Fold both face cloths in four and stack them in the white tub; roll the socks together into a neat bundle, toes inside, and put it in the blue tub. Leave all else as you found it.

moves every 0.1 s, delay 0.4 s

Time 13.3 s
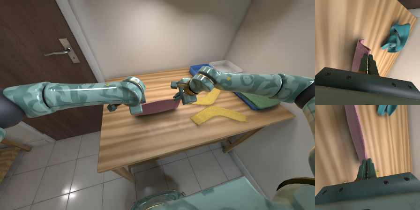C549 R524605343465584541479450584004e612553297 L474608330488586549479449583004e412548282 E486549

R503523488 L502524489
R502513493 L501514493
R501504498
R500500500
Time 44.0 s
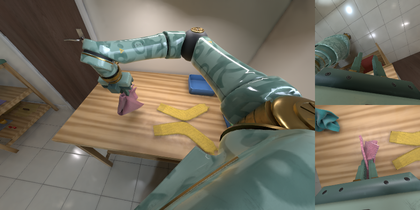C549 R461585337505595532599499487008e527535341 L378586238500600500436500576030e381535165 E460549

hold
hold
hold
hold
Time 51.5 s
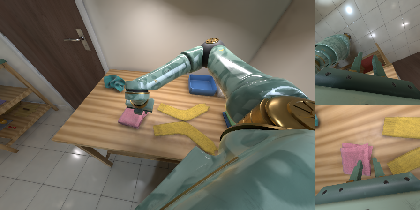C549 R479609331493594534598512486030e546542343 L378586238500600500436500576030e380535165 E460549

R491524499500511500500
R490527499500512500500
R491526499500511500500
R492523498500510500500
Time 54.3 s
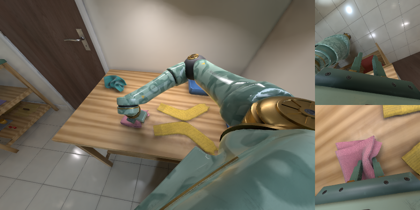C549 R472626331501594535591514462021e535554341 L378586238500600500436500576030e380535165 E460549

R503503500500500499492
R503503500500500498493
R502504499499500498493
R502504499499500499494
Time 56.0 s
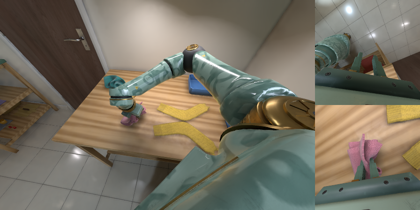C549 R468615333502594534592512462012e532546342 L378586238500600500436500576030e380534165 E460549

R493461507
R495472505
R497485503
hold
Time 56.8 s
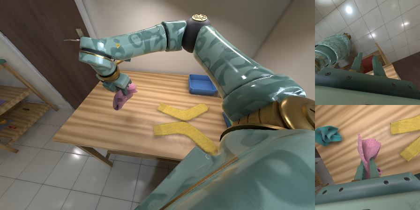C549 R460584339503594534592511462012e528527340 L378586238500600500436500576030e380535165 E460549

R500500499
hold
hold
R501500500
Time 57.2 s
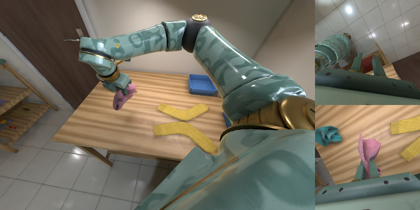C549 R460584339503594534592511462012e528527340 L378586238500600500436500576030e380535165 E460549

hold
hold
hold
hold
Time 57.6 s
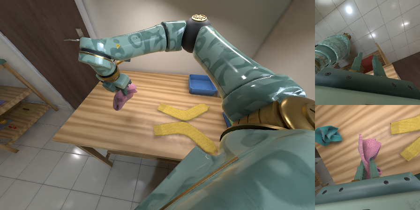C549 R460584339503594534592511462012e528527340 L378586238500600500436500576030e380535165 E460549

R513498504500499500500
R528496510500498499500
R541495516499497499500
R549494519498497498500
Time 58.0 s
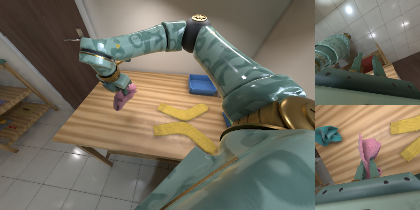C549 R460584339503594534592511462012e528527340 L378586238500600500436500576030e380535165 E460549

R554493521499497498500
R557493522499496497500
R557493523499496497500
R557494523499496497500
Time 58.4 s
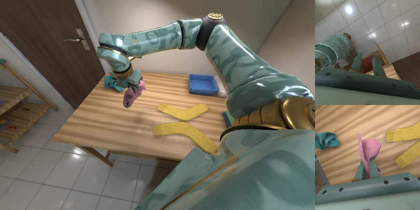C549 R473583344502594534593510465012e539526342 L378586238500600500436500576030e380535165 E460549

R557494522499496498500
R557493522499496498500
R557493523499496497500
R557493523499495497500
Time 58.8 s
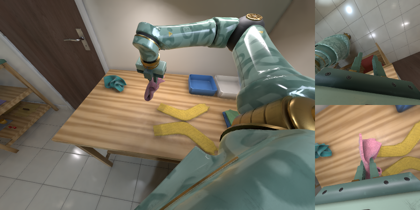C549 R500580355503595532595507471012e570527339 L378586238500600500436500576030e380535165 E460549

R557495522499496497500
R558497520499497497500
R559500519499498497500
R560501518500498497500
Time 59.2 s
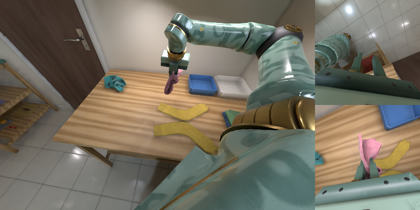C549 R524577365503595531597504477012e592533329 L378586238500600500436500576030e380535165 E460549

R560503517500499496500
R560503516499499496500e517517477
R560503516499499496500
R560503517500499496500
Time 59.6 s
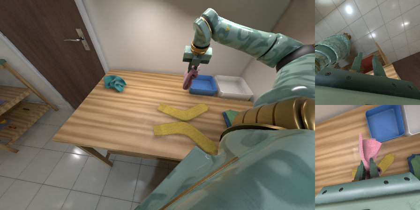C549 R549577373505595530598501481012e605541318 L378586238500600500436500576030e380535165 E460549

R561503517500499496500
R561503517499499496500
R561503516499499496500
R561503516500498496500
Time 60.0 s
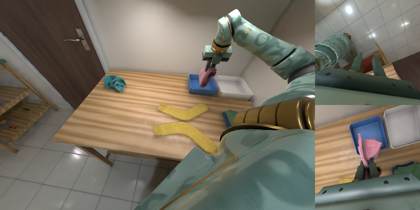C549 R574579380509595529598496482012e612547309 L378586238500600500436500576030e380535165 E460549

R561503517500498496500
R560502517500499496500
R557502516500499496500e494497509
R552502514500499496500e493497511
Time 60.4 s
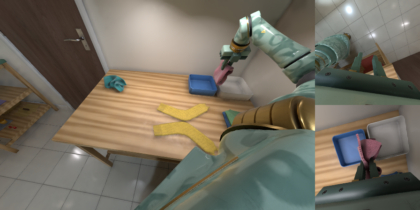C549 R600580387512595528598492484012e614547305 L378586238500600500436500576030e380535165 E460549

R541501511e493494513
R530500508500500498500e492495511
R516499505500500498500
hold
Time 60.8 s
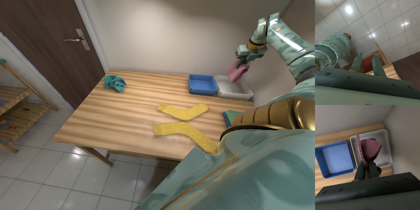C549 R622582393515595527598489486012e613546307 L378586238500600500436500576030e380535165 E460549

hold
hold
hold
hold
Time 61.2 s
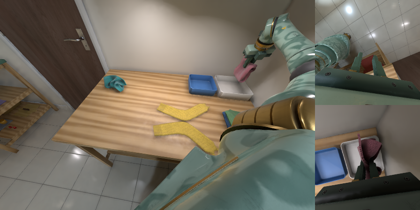C549 R632582396517595527598487486012e610544312 L378586238500600500436500576030e380535165 E460549

R500499500500499499500
hold
R500499500
hold
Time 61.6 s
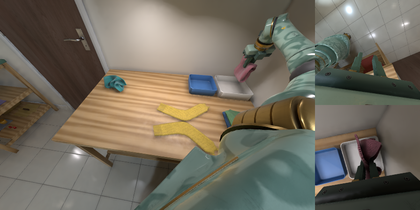C549 R632582397517595527598486486012e610544312 L378586238500600500436500576030e380535165 E460549

hold
hold
hold
hold
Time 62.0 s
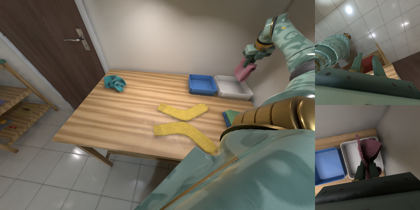C549 R632582397517595527598486487012e610544312 L378586238500600500436500576030e380535165 E460549

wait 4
R505511499499500499500
R510523498499501498500
R514532498500501497500
R515538497500501495500
R510540498499501493500
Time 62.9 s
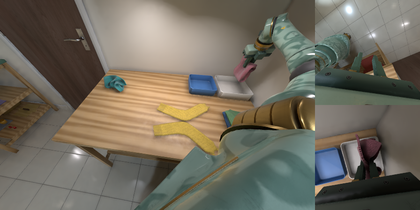C549 R632583397517595527598486487012e610544312 L378586238500600500436500576030e380535165 E460549

R502539499499501491500
R490535502499500490500
R480531503499500489500
R477525503498500491500
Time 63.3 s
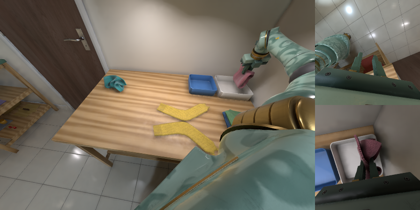C549 R638598396524594525597480485012e610546311 L378586238500600500436500576030e380535165 E460549

R479520502499500494500
R482515502499500496500
R485512502499500497500
R491506501
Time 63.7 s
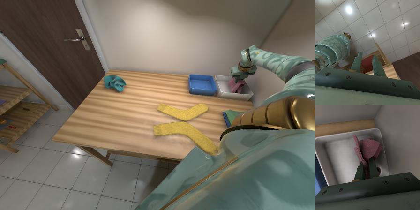C549 R633613397538589524592465485012e608545315 L378586238500600500435500576030e380535165 E460549

R496502500
hold
hold
hold
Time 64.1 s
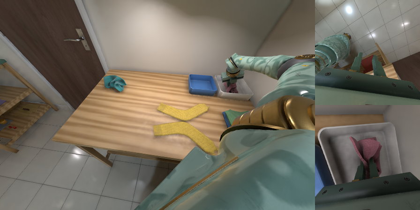C549 R626619398543588522590460485012e605544318 L378586238500600500436500576030e380535165 E460549

hold
hold
hold
hold
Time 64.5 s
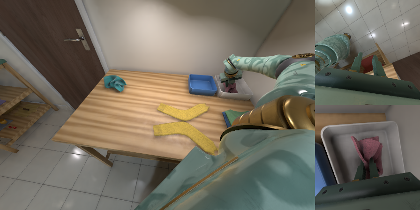C549 R625620398543588522590460485012e604544319 L378586238500600500436500576030e380535165 E460549

R500499500500500500518
hold
hold
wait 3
R497496500
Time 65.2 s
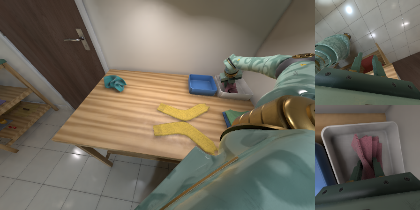C549 R625619398542588522590460485030e604544319 L378586238500600500436500576030e380535165 E460549

R487486502501500501500
R479475502502500505500
R477464499502500510500
R473459497502500514500
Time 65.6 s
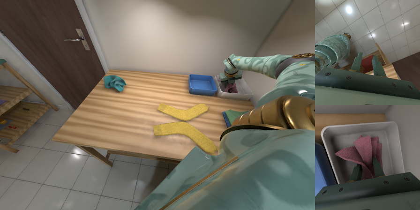C549 R625619398543588522590460485030e604544319 L378586238500600500436500576030e380535165 E460549

R463463495502500514500
R452471495502500513500
R443478496502500510500
R438483495501499508500
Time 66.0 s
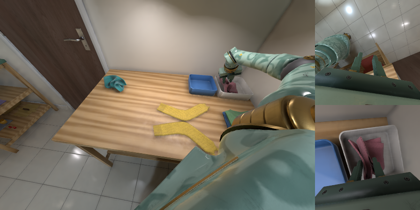C549 R616607398533591525594470484030e609545313 L378586238500600500436500576030e380535165 E460549

R437486492500498507500
R438488488500495506500
R439491482499492504500
R439493477499489502500
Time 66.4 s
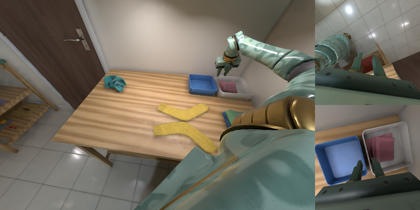C549 R595595396518594528598487484030e609544313 L378586238500600500436500576030e380535165 E460549

R439494476499488501500
R439494475498488501500
R440494475498488502500
R440494474498488502500
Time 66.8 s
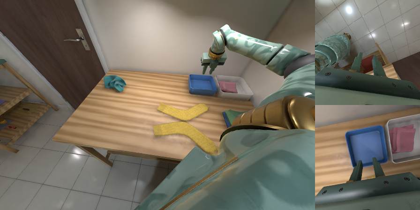C549 R568590390509595529599493493030e606542317 L378586238500600500436500576030e380535165 E460549

R440494475499488501500e476489521
R439494475499487501500e472485522
R440494474498487502500e467485523
R441494474498488502500e465486521
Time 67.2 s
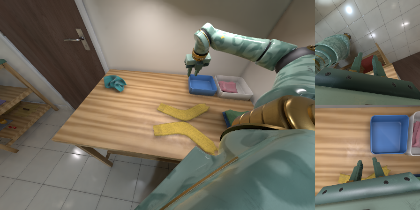C549 R543587379503596529599494510030e599539324 L378586238500600500436500576030e380535165 E460549

R440494475499488501500
R440493475499488501500
R441494474499488502500
R440493475499488502500
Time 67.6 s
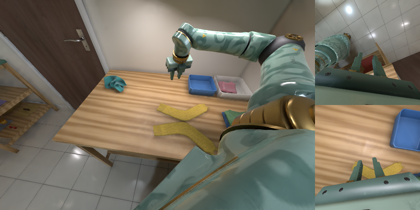C549 R517585369496596527596496528030e586533333 L378586238500600500435500576030e380535165 E460549

R440494475499488501500
R442494475499488501500
R445494476499488502500
R451494479499490502500e457494500
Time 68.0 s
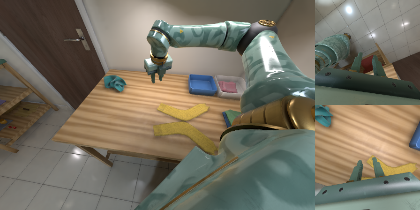C549 R491582358491596525589497545030e566528340 L378586238500600500436500576030e380535165 E460549

R462495484499492501500e466494498
R475497489499495501500
R488499495
R497500499500499501500
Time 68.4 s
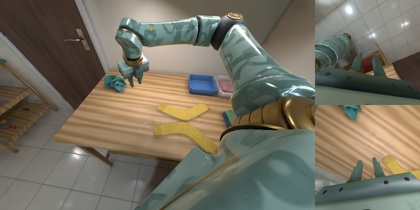C549 R467579347485596522580498560030e545525342 L378586238500600500436500576030e380535165 E460549

hold
hold
R514500505500503500500
R529502512500506500500
